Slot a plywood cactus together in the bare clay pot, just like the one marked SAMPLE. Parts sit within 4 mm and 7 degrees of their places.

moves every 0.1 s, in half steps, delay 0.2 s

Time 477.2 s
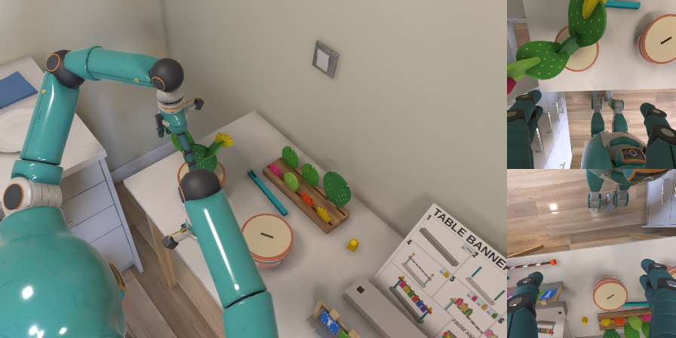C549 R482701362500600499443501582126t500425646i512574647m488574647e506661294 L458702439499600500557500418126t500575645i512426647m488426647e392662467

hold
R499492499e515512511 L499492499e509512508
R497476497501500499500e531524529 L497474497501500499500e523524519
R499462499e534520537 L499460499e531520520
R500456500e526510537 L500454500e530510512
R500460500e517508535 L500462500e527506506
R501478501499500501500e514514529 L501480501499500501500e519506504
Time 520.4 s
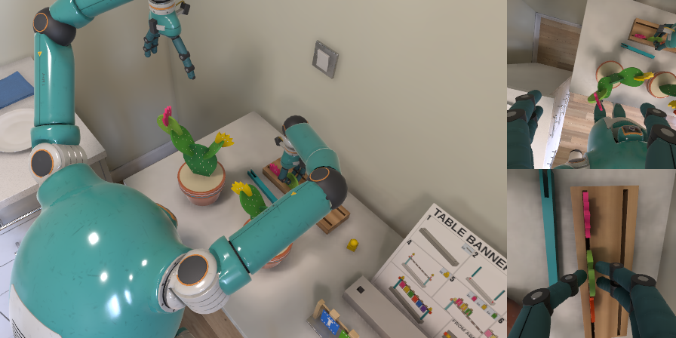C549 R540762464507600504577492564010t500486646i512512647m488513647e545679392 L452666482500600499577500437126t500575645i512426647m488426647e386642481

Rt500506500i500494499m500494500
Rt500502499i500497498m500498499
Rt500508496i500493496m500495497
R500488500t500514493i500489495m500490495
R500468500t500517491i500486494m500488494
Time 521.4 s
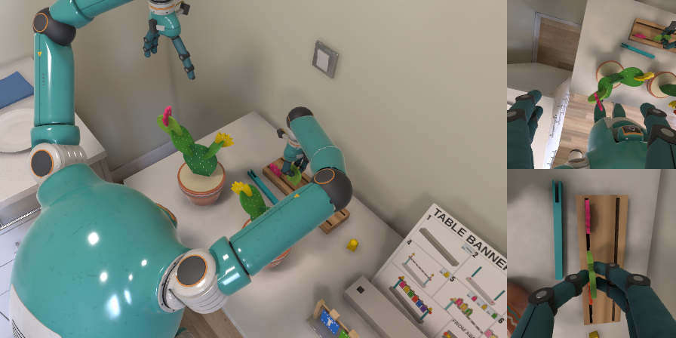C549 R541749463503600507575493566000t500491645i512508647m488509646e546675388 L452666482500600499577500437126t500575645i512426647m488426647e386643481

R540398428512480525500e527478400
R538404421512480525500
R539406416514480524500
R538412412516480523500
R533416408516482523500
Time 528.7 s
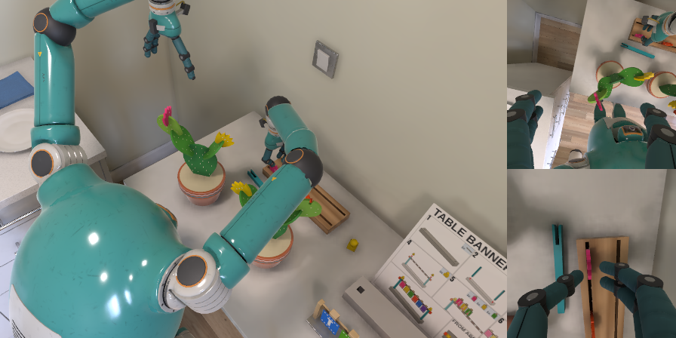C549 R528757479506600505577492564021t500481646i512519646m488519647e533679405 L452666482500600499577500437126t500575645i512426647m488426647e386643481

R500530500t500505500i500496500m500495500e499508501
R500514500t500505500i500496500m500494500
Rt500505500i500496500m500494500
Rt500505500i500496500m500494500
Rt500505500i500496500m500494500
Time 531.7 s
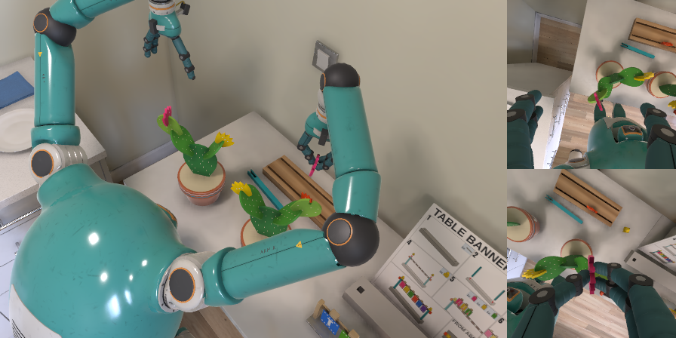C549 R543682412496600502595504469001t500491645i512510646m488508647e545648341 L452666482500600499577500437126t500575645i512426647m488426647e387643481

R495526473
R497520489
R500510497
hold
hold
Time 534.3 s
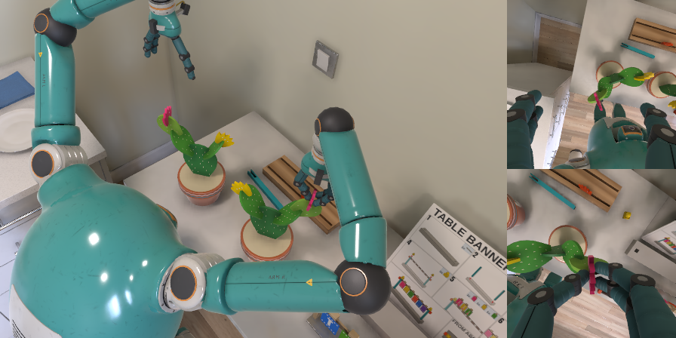C549 R541697400498600501595503469005t500489646i512512646m488511647e549658327 L452666482500600499577500437126t500575645i512426647m488426647e387643481

Ri500505500
Rt500495500
Rm500502500
R500496500
R501476499
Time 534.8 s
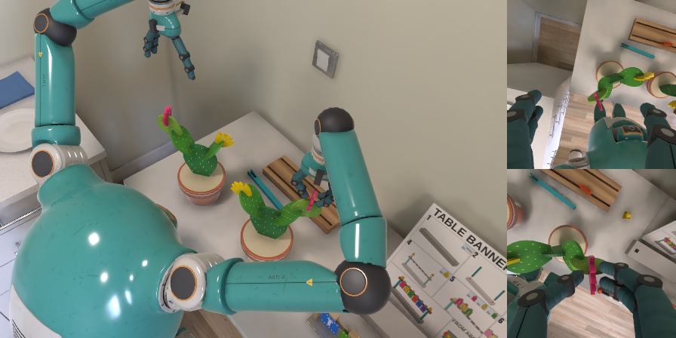C549 R541697400498600501595502469020t500481645i512518646m488518647e549658327 L452666482500600499577500437126t500575645i512426647m488426647e387643481

R506456497
R511446494
R515446489t500496500i500505500m500504500
R532456475t500487500i500513500m500513500
R549468458t500481500i500519500m500519500
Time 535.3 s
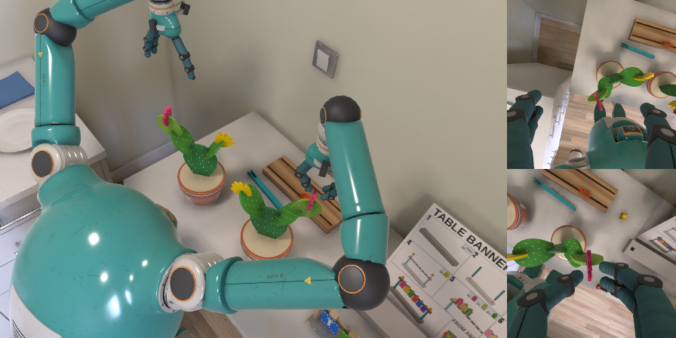C549 R544686399498600501595503469022t500480646i512519646m488519647e548656329 L452666482500600499577500437126t500575645i512426647m488426647e387643481

R563478447
R569486444e493508466
R560490449e486494468
R544492464e486492476
R523498481e494496489
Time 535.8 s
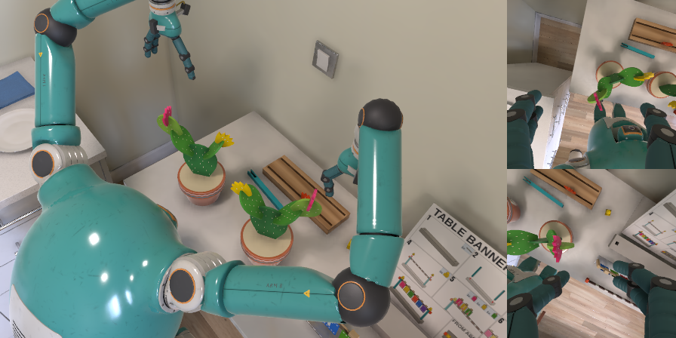C549 R558681387497600502595503469058t500461646i512537646m488537647e547658323 L452666482500600499577500437126t500575645i512426647m488426647e387643481

hold
R501500501
hold
hold
hold
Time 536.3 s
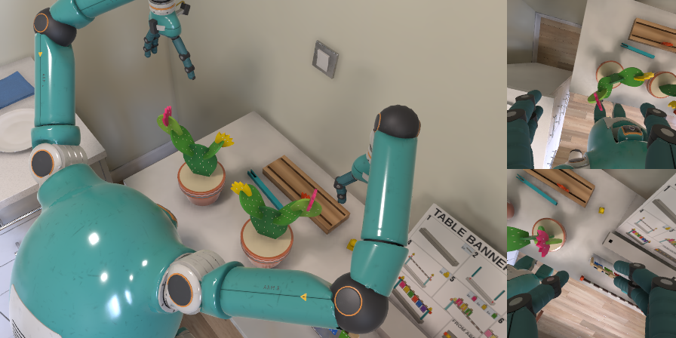C549 R563680384498600501595503469059t500461646i512537646m488538647e546657320 L452666482500600499577500437126t500575645i512426647m488426647e387643481

hold
hold
hold
hold
hold
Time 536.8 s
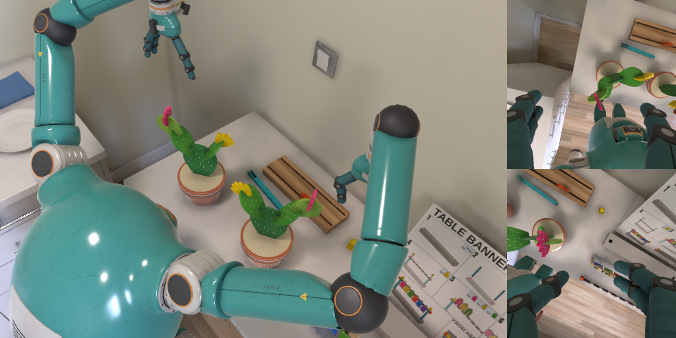C549 R563680384498600501595503469059t500461646i512537646m488538647e546657320 L452666482500600499577500437126t500575645i512426647m488426647e387643481

hold
hold
hold
hold
hold
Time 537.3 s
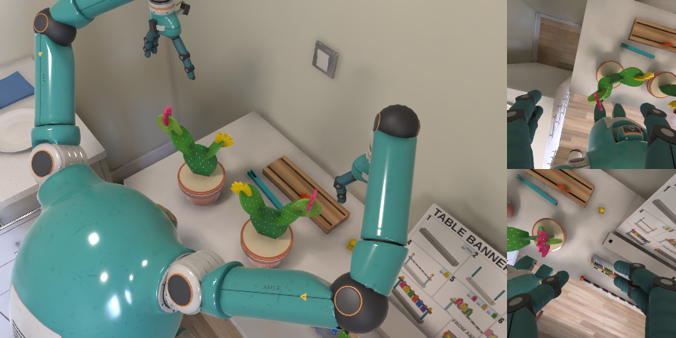C549 R563680384498600501595502469059t500461646i512537646m488538647e546657320 L452666482500600499577500437126t500575645i512426647m488426647e387643481

done
